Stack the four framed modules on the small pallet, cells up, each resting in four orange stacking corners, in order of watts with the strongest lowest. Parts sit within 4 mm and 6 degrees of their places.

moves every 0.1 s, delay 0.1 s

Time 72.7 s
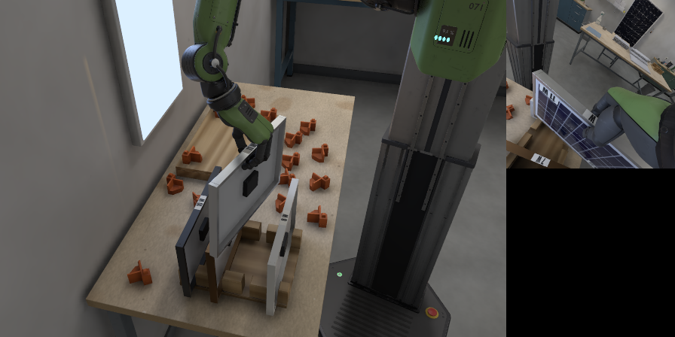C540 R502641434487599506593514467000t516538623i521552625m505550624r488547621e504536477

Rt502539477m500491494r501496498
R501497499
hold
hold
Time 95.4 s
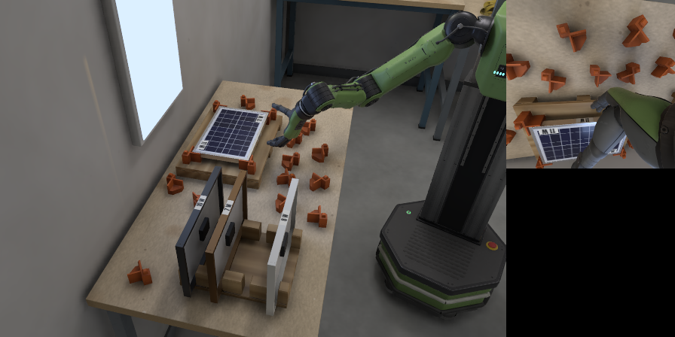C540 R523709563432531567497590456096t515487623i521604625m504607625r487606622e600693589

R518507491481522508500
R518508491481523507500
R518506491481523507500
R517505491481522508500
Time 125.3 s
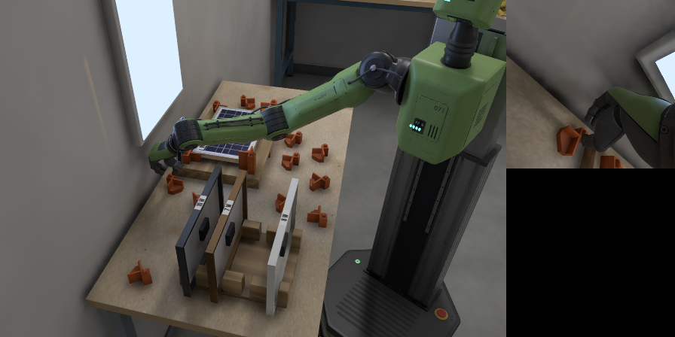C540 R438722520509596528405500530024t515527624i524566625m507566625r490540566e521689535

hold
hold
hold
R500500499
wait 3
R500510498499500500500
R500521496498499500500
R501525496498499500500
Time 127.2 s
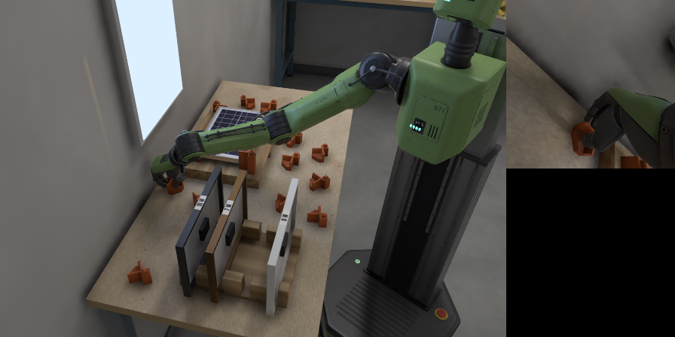C540 R438733518508596525404500529018t515530624i524563626m507562626r490540566e523693535

R500501500t500503501i500495500m500494500
Rt500504500i500494500m500494500
R500501500t500506500i500494500m500494500
R500502500t500507500i500494500m500499500
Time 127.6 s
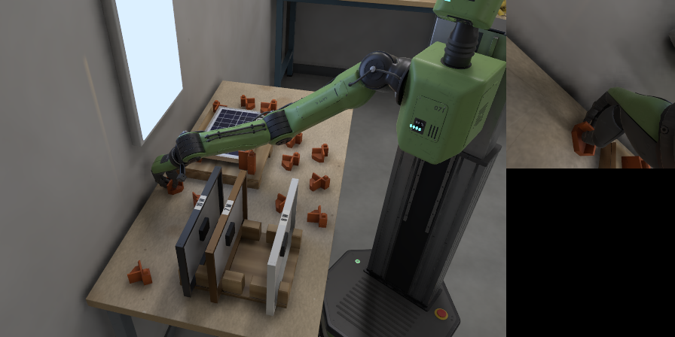C540 R438734519507596525404500529008t515533625i524557626m507556626r490540566e523693535

Rt500502499i500498499m500498499
R501503500t501509496i498496498m499495497r500500499
Rt502516493i497492496m499491495r500500497
R500499500t503521492i497490496m499489495
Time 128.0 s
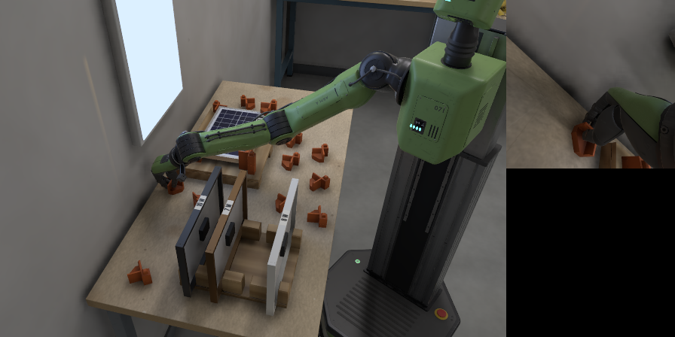C540 R438734518507596525404500529004t515535625i524554626m507554626r490540566e523693535

R500490500m499490495r500500497
R501480498501500500500r500500497
R507471488501497500500r500500497
R513465478501494500500t502513495i499493497m499493496r500500497
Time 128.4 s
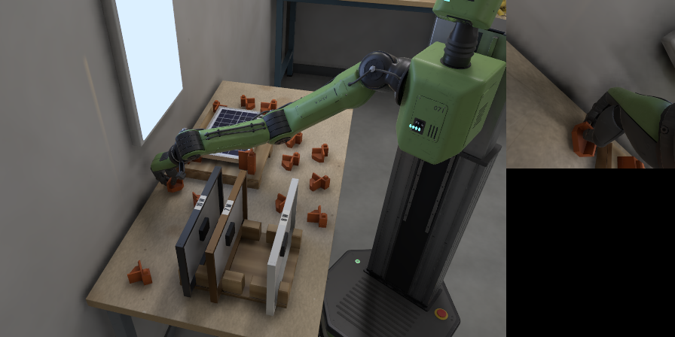C540 R438730518508596526404500529002t515536624i523554625m506553625r490540562e523692535

R516458472501492499500t502514495r500501497
R516453470500491499500t502516494i499492497m500492496
R512454473500491500500t502519493i498491496r500501498
R509459479500492499500t502520493m500491495r500501498
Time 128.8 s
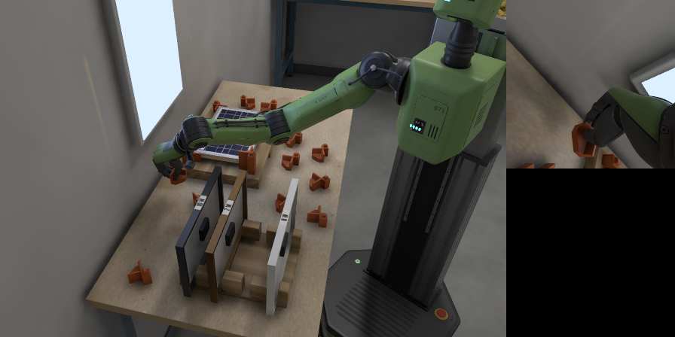C540 R443715509505596528402499520002t515536624i523553625m506553625r490541559e521691532

R507471484499494499500t502517494i498492497m499492496
R506483487499496499500t502514496i499494498m499493497r500501499
R504492493r500501499
R502497498500499500500
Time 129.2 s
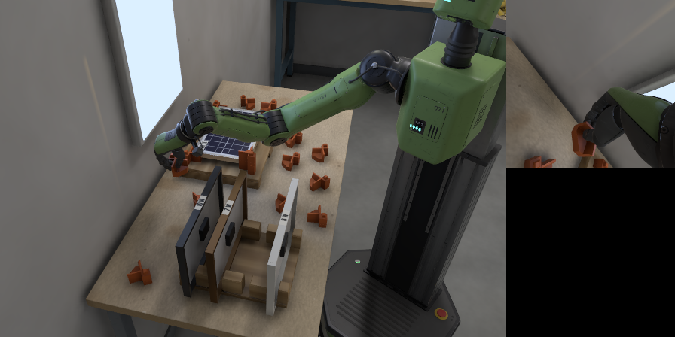C540 R448699499503596528400500509002t515536624i523554625m507553625r490542556e519688527

hold
hold
B499500499
B493500491
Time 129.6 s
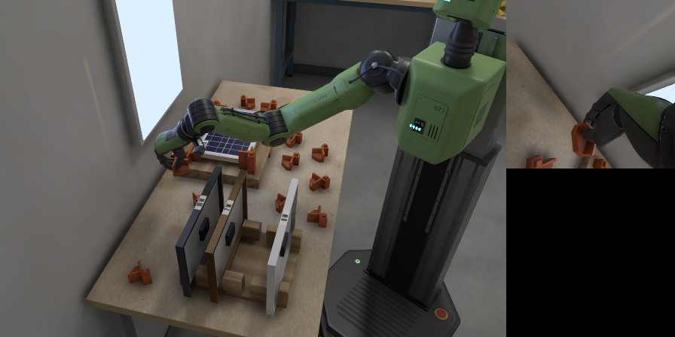C540 R448698499502596528400500508002t515536624i524554626m507553626r490543556e519688527

R500499500 B482500477
B469501461
R502497504 B459502447
B451503438
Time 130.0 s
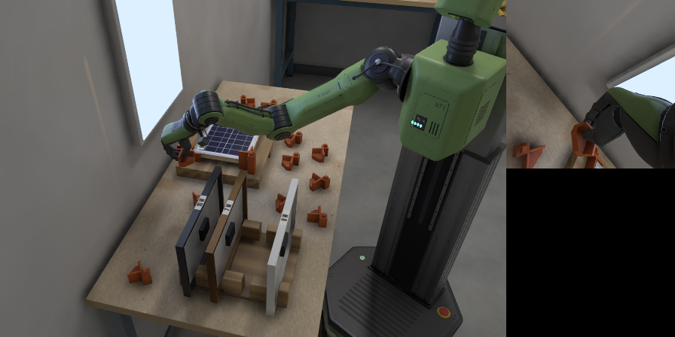C540 R453699516504596528401500515002t515536624i524554626m507553626r490543556e526688539

R501499501 B446503433
B446503433
B448503435
B453503441
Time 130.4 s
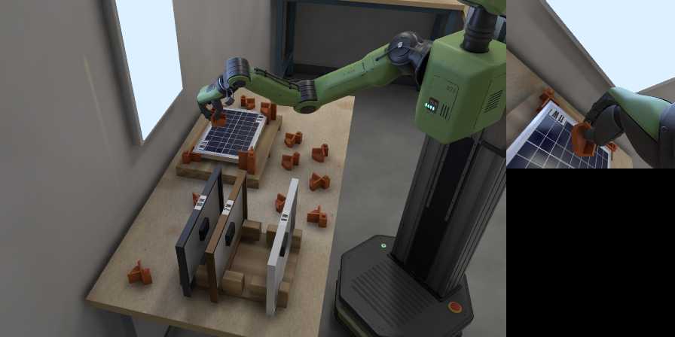C540 R475698567510596526406500534002t515536624i524554626m507553626r490543556e551688575

B462502452
R499500498 B473501467
R498501497 B485501483
R498502497
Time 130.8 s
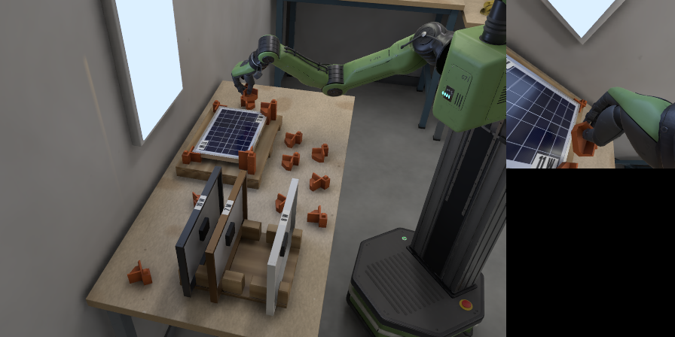C540 R499698602513596524412500548002t515536624i524554626m507553626r490543556e575688598

hold
hold
R501499500
hold
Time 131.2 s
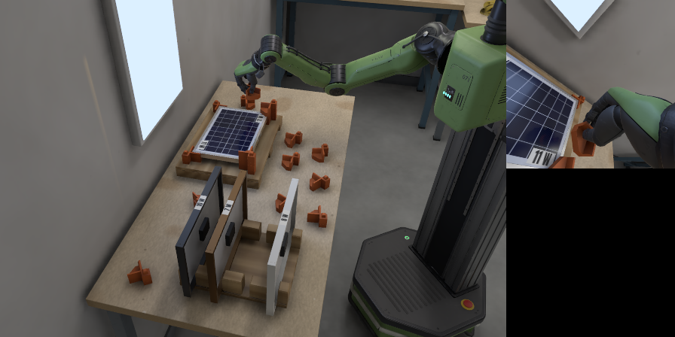C540 R500699603514596524412500548002t515536624i524554626m507553626r490543556e577688599

hold
hold
R492499501500498500500
R483499503500496500500
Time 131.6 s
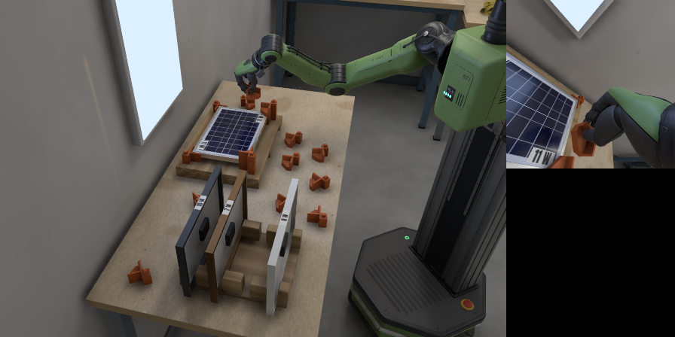C540 R500698603513596524412500548002t515536624i524554626m507553626r490543556e577688599

R473501505500493500500
R464502506500491500500t501514495m498492495
R459503507500489500500t501516494i498492497m498491495
R458503508500488501500t502518493i498491497m499490495
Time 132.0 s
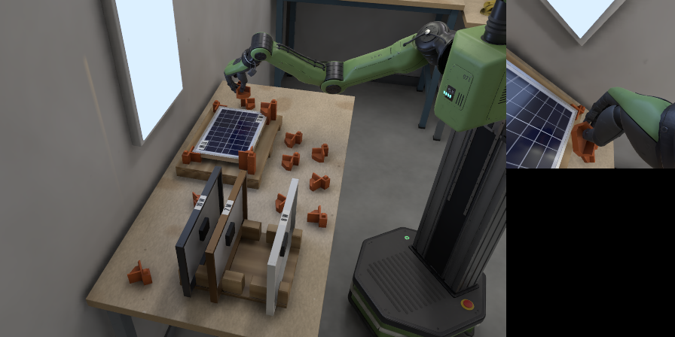C540 R489699605512596525408501540002t515536624i524554626m507553626r490543556e572683596

R463501507500489501500t502519492i498491496
R470500505500491502500
R478502503500493502500t502519493
R485505501500495502500
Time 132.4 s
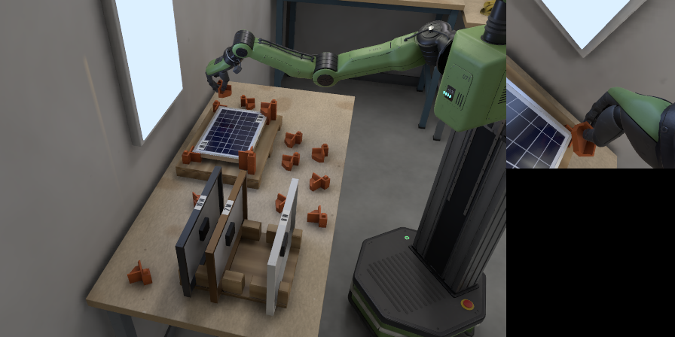C540 R475700609508596525403501526002t515536624i524553625m507553625r490543556e564672590

R492505500
R498503500t501516494i498493497m499491495
Rt501513496i499494498m499493496
R500500500
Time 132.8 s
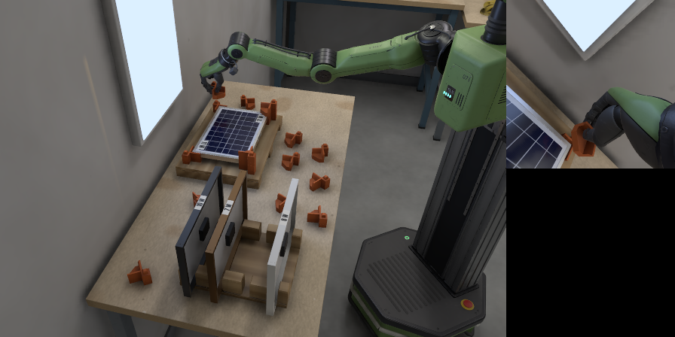C540 R469702609505596526402500520002t515536624i524554625m507553625r490543556e562669588

hold
hold
hold
R501506504
